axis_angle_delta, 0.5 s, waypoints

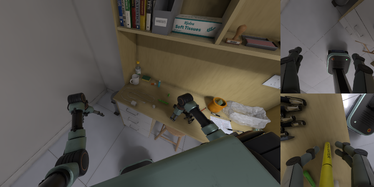R 390 -398 801, 0 -1 -100, -50 87 0, 40, tips 0 -29 146, 12 28 147, -12 28 146. L 544 237 843, 0 0 -100, 0 -100 0, 126, tips 0 75 145, 12 -74 147, -12 -74 147. Camera 128 -23 1512, 62 -18 -76, -28 -96 0

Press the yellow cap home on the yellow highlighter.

right position: -0.1 0.1 -0.9; rotation: 0.84 -0.54 -0.02 1.0; gripper: 4.0; thumb: 0.0 0.0 0.0; index: 0.0 0.0 0.0; middle: 0.0 0.0 0.0
left position: 0.0 0.0 0.0
